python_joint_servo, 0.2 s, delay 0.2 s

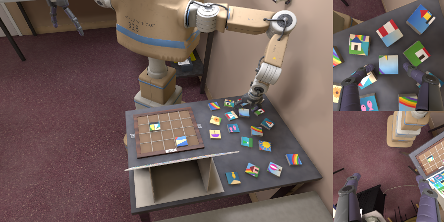R joints 153 15 -123 90 -84 59 60, 351 -209 434, 0 0 -100, 0 100 0, 126, tips 0 -74 146, 0 74 147. L joints 78 106 -113 107 -68 -2 19, 59 563 34, -23 -8 -97, -34 94 0, 67, tips 0 42 146, 0 -42 146. Torso joints 532. Base. Camera 893 550 860, -58 -32 -75, -47 88 -1
right.servo_j([2.678, 0.270, -2.143, 1.577, -1.459, 1.027, 1.045])
right.gripper.move(0.126)
right.move_thumb(0.000, -0.074, 0.146)
right.move_index(0.000, 0.074, 0.147)
left.servo_j([1.359, 1.856, -1.967, 1.870, -1.195, -0.036, 0.326])
left.gripper.move(0.067)
left.move_thumb(0.000, 0.042, 0.146)
left.move_index(0.000, -0.042, 0.146)
torso.move(0.532)
base.move(0.000, 0.000, 0.000)

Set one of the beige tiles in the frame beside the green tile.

left.servo_j([1.341, 1.813, -2.030, 1.838, -1.112, -0.040, 0.321])
left.gripper.move(0.032)
left.move_thumb(0.000, 0.026, 0.146)
left.move_index(0.000, -0.026, 0.147)
